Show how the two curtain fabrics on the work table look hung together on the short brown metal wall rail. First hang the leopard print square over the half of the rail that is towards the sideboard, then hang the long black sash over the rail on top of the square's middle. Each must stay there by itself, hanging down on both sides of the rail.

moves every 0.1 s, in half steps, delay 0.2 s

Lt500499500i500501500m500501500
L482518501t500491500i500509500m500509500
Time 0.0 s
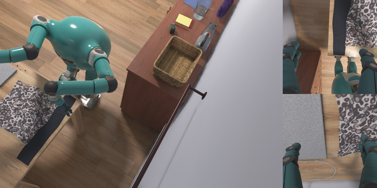C562 R313830416500600501587500450126t500425646i512574647m488574647e382783444 L429810374499600500413500549126t500575645i512426647m488426647e498771396

L454544502500500498500t500488500i500512500m500512500
L434562503t500489500i500511500m500511500
L430566504502498498500t500492500i500511500m500511500
L432568505t500493500i500511500m500511500
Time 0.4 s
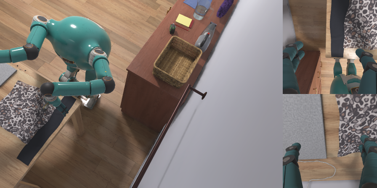C562 R313830416500600501587500450126t500425646i512574647m488574647e382783444 L422817374500600500413500549112t500565646i512436647m488436647e494772395

L434568505t500494500i500511500m500511500
L432568505t500494500i500511500m500511500e443514489
L434566505500498502500t500494500i500511500m500511500
L434566507t500493500i500511500m500511500
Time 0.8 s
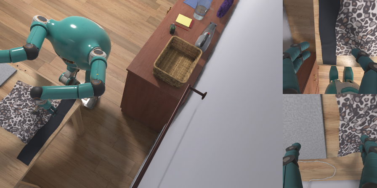C562 R313830416500600501587500450126t500425646i512574647m488574647e382783444 L407831376502600501412501548090t500557646i512449647m488449647e481775390

L434570507t500492500i500511500m500511500
L435568509498498502500t500491500i500512500m500512500
L437568509t500491500i500505500m500505500
L454550506t500491500i500505500m500505500
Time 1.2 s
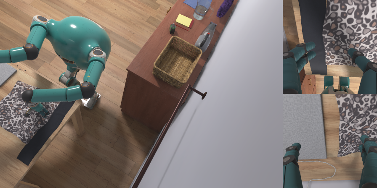C562 R313830416500600501587500450126t500425646i512574647m488574647e382783444 L393846377501600501412501547069t500548646i512462647m488462647e468780388

L478522502t500490500
L496504500t500497499i500505499m500505499
Lt500488497i500512497m500512497e502490504
Lt500498500i500502500m500502500
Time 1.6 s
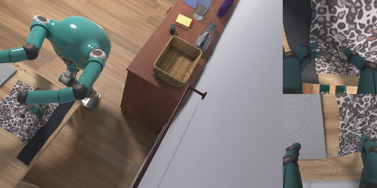C562 R313830416500600501587500450126t500425646i512574647m488574647e382783444 L385855378501600500412500547052t500537646i512468647m488468647e458786388

L500498500t500490498i500505499m500505499
Lt500501501i500494501m500494501
L502522496
L501558490500498500500
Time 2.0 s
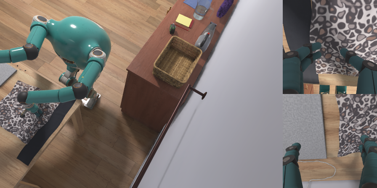C562 R313830416500600501587500450126t500425646i512574647m488574647e382783444 L385855378500600500412500547038t500530644i512474646m488474646e458785388

L503572488
L501558490
L502540496
L502532500
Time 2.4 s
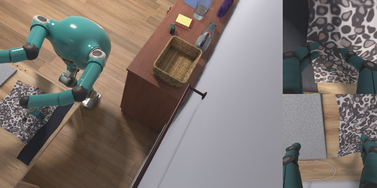C562 R313830416500600501587500450126t500425646i512574647m488574647e382783444 L385866376501600500411500546046t500532645i512469646m488469646e457790387

L500520500
L500510500
hold
hold
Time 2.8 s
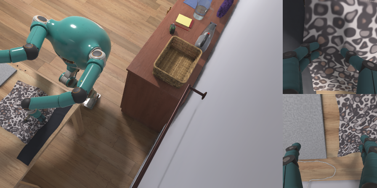C562 R313830416500600500587500450126t500425646i512574647m488574647e382783444 L385871376500600500411500546046t500532645i512469646m488469646e457793386

Lt500495500i500504500m500504500
hold
Li500504500m500504500
L500504500500500500500t500495500i500504500m500504500
Lt500495500i500504500m500504500
L502504500t500495500i500504500m500504500
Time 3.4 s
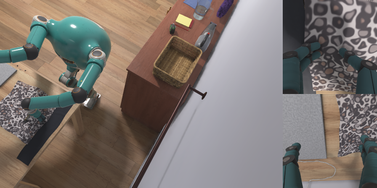C562 R313830416500600501587500450126t500425646i512574647m488574647e382783444 L385871376500600500411500546039t500528645i512472646m488472646e457793386

Lt500495500i500504500m500504500
Lt500495500i500504500m500504500
Lt500495500i500504500m500504500
Lt500495500i500504500m500504500
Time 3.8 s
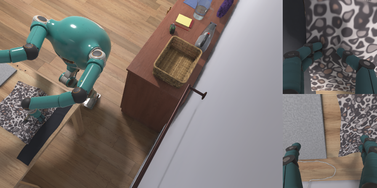C562 R313830416500600501587500450126t500425646i512574647m488574647e382783444 L385871376500600500411500546030t500524645i512476646m488476646e457793386

Lt500495500i500504500m500504500
Lt500496500i500504500m500504500
Lt500496500i500504500m500504500
Lt500496500i500504500m500504500
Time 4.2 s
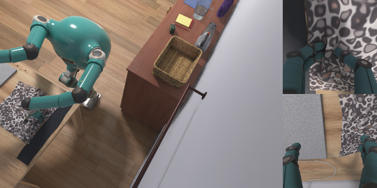C562 R313830416500600501587500450126t500425646i512574647m488574647e382783444 L385871376500600500411500546020t500518645i512480646m488480646e457793386

Lt500496500i500504500m500504500
Lt500496500i500504500m500504500
Lt500496500i500504500m500504500
Lt500496500i500504500m500504500
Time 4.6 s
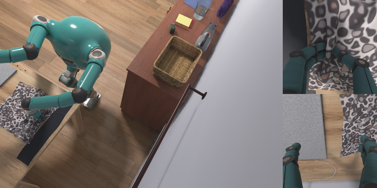C562 R313830416500600501587500450126t500425646i512574647m488574647e382783444 L385871376500600500411500546012t500514645i512485646m488485646e457793386

Lt500496500i500504500m500504500
Lt500496500i500504500m500504500
Lt500496500i500504500m500504500
Lt500496500i500504500m500504500
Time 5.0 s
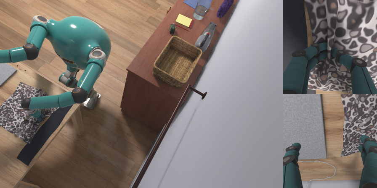C562 R313830416500600501587500450126t500425646i512574647m488574647e382783444 L385871376500600500411500546002t500509645i512489646m488489646e457793386

Lt500496500i500504500m500504500
Lt500501500i500505500m500505500
Lt500501500i500505500m500505500
Li500506500m500506500
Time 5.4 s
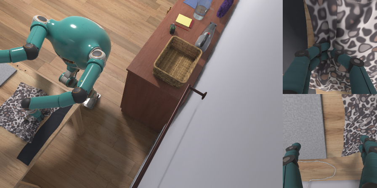C562 R313830416500600500587500450126t500425646i512574647m488574647e382783444 L385871376500600500411500546000t500506646i512492647m488492647e457793386

Li500506500m500506500
Lt500494498i500504498m500504498
Lt500488495i500507496m500507496
Lt500485494i500509495m500509495
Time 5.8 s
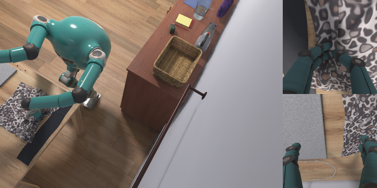C562 R313830416500600500587500450126t500425646i512574647m488574647e382783444 L385871376500600500411500546000t500510646i512496648m488496648e457793386

Lt500486494
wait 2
L502504500
R500492500e500502498 L502496500e504504498
R500478500e500502496 L502482498500500500500e508506495
R500466500e498492496 L500466498e510500495
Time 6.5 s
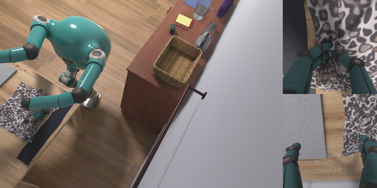C562 R313830416500600501587500450126t500425646i512574647m488574647e382783444 L385871376500600500411500546000t500508646i512496647m488495647e457793386

R500456500498500500500e498482498 L500454498e510490499
R502446500e496472500 L500446500498500500500e508484501
R502438500e492466503 L500438500e506478504
R500444502e494464504 L500444500e504474506
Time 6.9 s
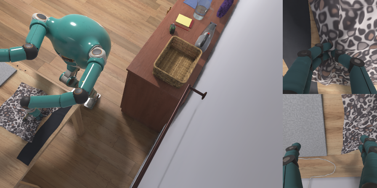C562 R313822416500600500587500450126t500425646i512574647m488574647e381781444 L385864376500600500411500546000t500508646i512496647m488495647e459793385

R500450502e494462506 L500450500e503472508
R500454500500500500500e496462506 L500454500500500500500e501470508
R500454500e497462508 L500454498e501470510
R500456500498500500500e497462508 L500456500498500500500e501470512
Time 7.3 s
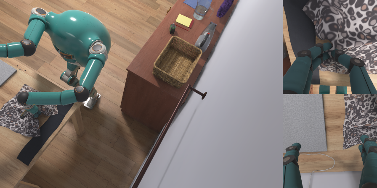C562 R314810417500600499587500450126t500425646i512574647m488574647e380773445 L385851376499600499411500546000t500508646i512496647m488495647e460787386

R500454502e497460512 L500454500e501466514
R500458502e497462512 L500458500e499468516
R500460500e495462514 L500460502e497472518
R500460500e493460517 L500460500e498472520
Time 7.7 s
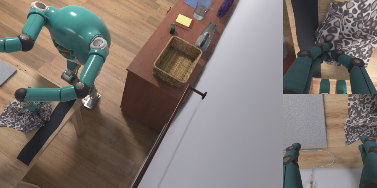C562 R314799417499600498587500450126t500425646i512574647m488574647e379764447 L385841376499600498411500546000t500508646i512496647m488495647e460780389

R500464500500500500500e493464519 L500466500e498476522
R500468500e490466521 L500468500e496482526
R498476500502500500500e486468525 L500474502502500500500e493486533
R498488498e482474528 Le487492539
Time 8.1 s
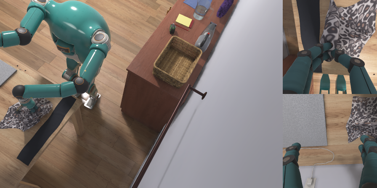C562 R314790417499600499587500450126t500425646i512574647m488574647e377756450 L385832376499600498411500546000t500508646i512496647m488495647e459774393

R498506496502500498500e483494517 L502508502502500498500e488512527
R500514496502500498500 L502514502502500498500e493520511
Le500518496
R500490498
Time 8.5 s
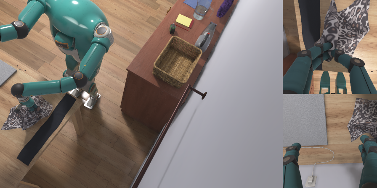C562 R313787417499600500587500450126t500425646i512574647m488574647e374750456 L385829376499600499411500546000t500508646i512496647m488495647e457773401

L500488498
hold
hold
hold
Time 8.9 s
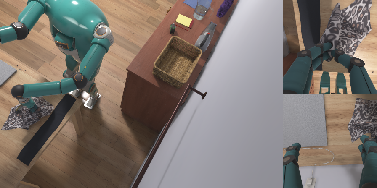C562 R313789416500600501587500450126t500425646i512574647m488574647e374752455 L386831376500600500411500546000t500508646i512496647m488495647e457775400

hold
hold
hold
hold
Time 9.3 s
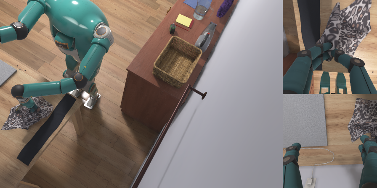C562 R313789416500600501587500450126t500425646i512574647m488574647e374752455 L385831376500600500411500546000t500508646i512496647m488495647e457775400

hold
hold
hold
hold
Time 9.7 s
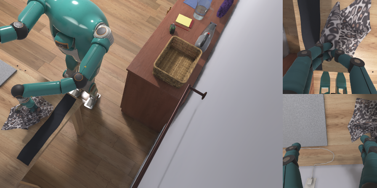C562 R313789416500600501587500450126t500425646i512574647m488574647e374752455 L385830376500600500411500546000t500508646i512496647m488495647e457775400

hold
hold
hold
hold
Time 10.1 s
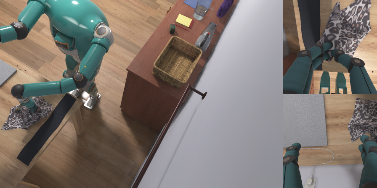C562 R313789416500600500587500450126t500425646i512574647m488574647e374752455 L385830376500600499411500546000t500508646i512496647m488495647e457775400

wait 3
L523462488498504494500
L546426476493508487500
L556410469491508485500
L558414471491510483500
L558414471489510483500
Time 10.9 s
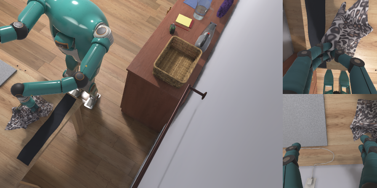C562 R313788416500600500587500450126t500425646i512574647m488574647e374751455 L390822373505600497413506549000t500508646i512496647m488495647e459770399

L556414471489510483500e524434500
L558414471491508485500e525416506
L558412473491508485500e525410514
L558414475489510485500e526412518
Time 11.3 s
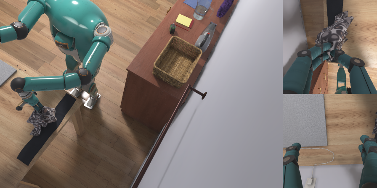C562 R313789416500600500587500450126t500425646i512574647m488574647e374752455 L403804367516598488418520554000t500508646i512496647m488495647e464758398

L560418475489510483500e526424520
L562418473489508483500e526430522
L560416473489508485500e524434524
L560418475489508485500e526442524
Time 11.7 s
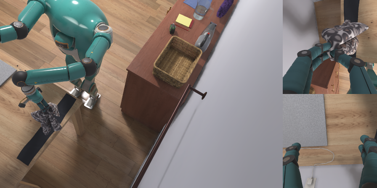C562 R313789416500600501587500450126t500425646i512574647m488574647e373751455 L417785361526594479425534557000t500508646i512496647m488495647e470740402

L562414477487508485500e528444526
L561418479487508485500e530450528
L562414477487508487500e528448530
L565420479489506487500e526456528
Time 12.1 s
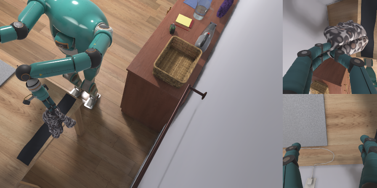C562 R313789416500600501587500450126t500425646i512574647m488574647e374752455 L430767355535588469433547558000t500508646i512496647m488495647e476727407

L563420479487506485500e528464526
L565414481485506485500
L567422481487506485500
L567416483487504487500
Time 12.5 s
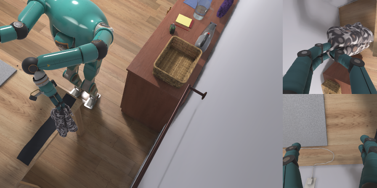C562 R313788416500600500587500450126t500425646i512574647m488574647e374751455 L444748350541581458441559556000t500508646i512496647m488495647e482717413

L567418485487504487500
L567420487487504485500
L569420486487504485500e528478524
L569420486485504487500e528478522
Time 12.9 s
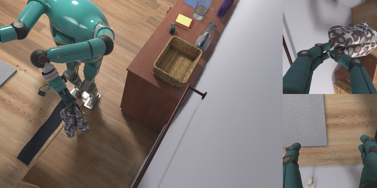C562 R313788416500600500587500450126t500425646i512574647m488574647e374751455 L459731346547572449450569552000t500508646i512496647m488495647e489712417

L571420488485502487500e530482524
L571422490487502487500
L571424490487502487500
L572424492485502487500
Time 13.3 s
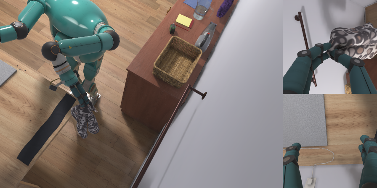C562 R313788416500600500587500450126t500425646i512574647m488574647e374751455 L475713343553561441458579545000t500507646i512496647m488495647e495708422

L574426494485502485500
L576426494485502485500
L578426496485500487500
L578430496485500487500
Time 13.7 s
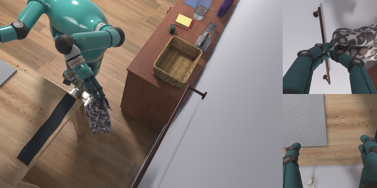C562 R313788416500600500587500450126t500425646i512574647m488574647e374751455 L491696341557549434467587537000t500507646i512496647m488495647e501706425

L578432496485500485500e526506504
L584434497485500485500e532514499
L586438499485500487500e532516497
L588438501483500487500e532516497
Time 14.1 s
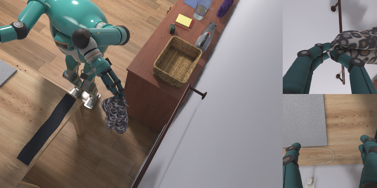C562 R313789416500600500587500450126t500425646i512574647m488574647e374751455 L508680340561536429476593527000t500507646i512496647m488495647e507706427

L588444499483500485500e532522495
L592448501483500485500e534522497
L596452500483500485500e534520499
L598454502483500485500e534520503
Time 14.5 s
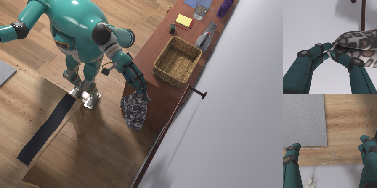C562 R313789416500600500587500450126t500425646i512574647m488574647e374751455 L527666339563522426485598516000t500507646i512496647m488495647e513710427

L601462504483500483500e538522499
L601468504483500483500
L600474502483500485500
L596480502483500485500
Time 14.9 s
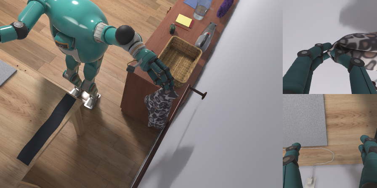C562 R313788416500600500587500450126t500425646i512574647m488574647e374751455 L549656340565505424496600504000t500507646i512496647m488495647e521714427

L589484505485500485500
L581488506485500487500
L573490504487500489500
L562494503489500491500
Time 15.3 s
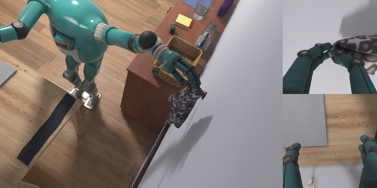C562 R313788416500600500587500450126t500425646i512574647m488574647e374751455 L570652340565489424507599492000t500507646i512496647m488495647e528718428

L554494504489500491500
L552496504489500491500
L548496502491500493500
L530498502
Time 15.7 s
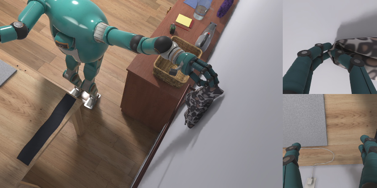C562 R313788416500600500587500450126t500425646i512574647m488574647e374751455 L584650341563478426514598483000t500507646i512496647m488495647e531720429

L508498501498500498500
hold
hold
hold
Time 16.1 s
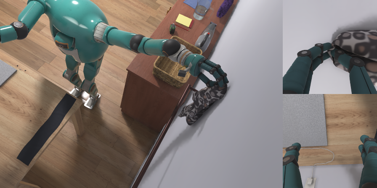C562 R313788416500600500587500450126t500425646i512574647m488574647e374751455 L591649341562473427517596479000t500507646i512496647m488495647e531720429

hold
hold
hold
hold
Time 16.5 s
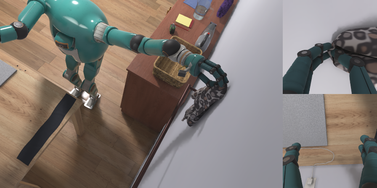C562 R313788416500600500587500450126t500425646i512574647m488574647e374751455 L591649341562473427517596479000t500507646i512496647m488495647e531720429

hold
hold
hold
hold
